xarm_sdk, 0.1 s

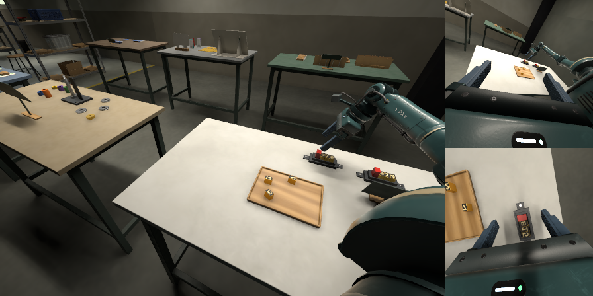R 450 -621 103, 34 27 -90, 62 -79 0, 90. L 368 190 319, 34 -94 -7, -91 -35 21, 110. Base. Head -25 38. Camera 107 -37 504, 71 -34 -62, -43 -90 0
right.set_servo_cartesian([449.8, -621.4, 103.0, -179.8, -25.5, 38.1])
right.set_gripper_position(695)
left.set_servo_cartesian([368.5, 189.7, 319.1, 108.3, -77.2, 2.1])
left.set_gripper_position(850)
base.move(0.0, 0.0, 0.0)
head.move(-25.4, 38.0)

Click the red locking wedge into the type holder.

right.set_servo_cartesian([438.6, -621.6, 138.0, -179.7, -25.7, 38.1])
left.set_servo_cartesian([368.4, 189.7, 319.1, 108.3, -77.2, 2.1])
